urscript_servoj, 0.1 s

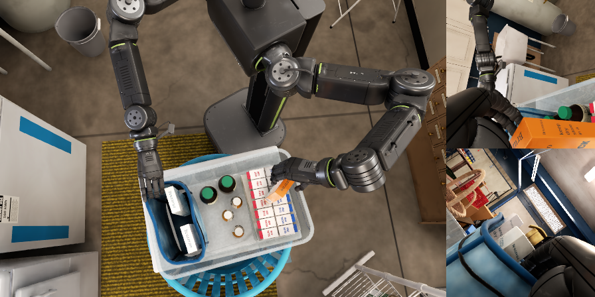R joints 106 -7 -111 73 -141 4 -117, 515 284 1247, 33 51 -79, 11 81 57, 37, tips 16 9 105, 18 56 105, 3 61 105, -10 66 102, -29 100 76. L joints 72 139 -50 116 148 -78 -85, 217 455 1354, 39 19 -90, -44 90 0, 44, tips 13 -11 104, 17 -70 106, 4 -65 105, -10 -66 102, -23 -68 92. Torso joints 865. Camera 400 470 2136, -11 -21 -97, -86 50 -1
servoj([1.8547, -0.1197, -1.9383, 1.2750, -2.4566, 0.0618, -2.0468]) # right
rq_move(139) # right
set_thumb([0.016, 0.009, 0.105]) # right
set_index([0.018, 0.056, 0.105]) # right
set_middle([0.003, 0.061, 0.105]) # right
set_ring([-0.010, 0.066, 0.102]) # right
set_little([-0.029, 0.100, 0.076]) # right
servoj([1.2519, 2.4319, -0.8642, 2.0229, 2.5815, -1.3576, -1.4857]) # left
rq_move(116) # left
set_thumb([0.013, -0.011, 0.104]) # left
set_index([0.017, -0.070, 0.106]) # left
set_middle([0.004, -0.065, 0.105]) # left
set_ring([-0.010, -0.066, 0.102]) # left
set_little([-0.023, -0.068, 0.092]) # left
set_torso([0.865])

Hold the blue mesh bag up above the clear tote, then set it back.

servoj([1.8258, -0.1209, -1.9265, 1.2722, -2.3526, 0.0789, -2.1857]) # right
set_thumb([0.016, 0.009, 0.104]) # right
set_middle([0.003, 0.062, 0.105]) # right
set_ring([-0.011, 0.067, 0.102]) # right
servoj([1.2612, 2.4332, -0.8851, 2.0344, 2.5722, -1.3475, -1.4918]) # left
rq_move(141) # left
set_thumb([0.013, -0.015, 0.105]) # left
set_index([0.017, -0.066, 0.106]) # left
set_middle([0.004, -0.060, 0.105]) # left
set_ring([-0.010, -0.061, 0.102]) # left
set_little([-0.023, -0.064, 0.092]) # left
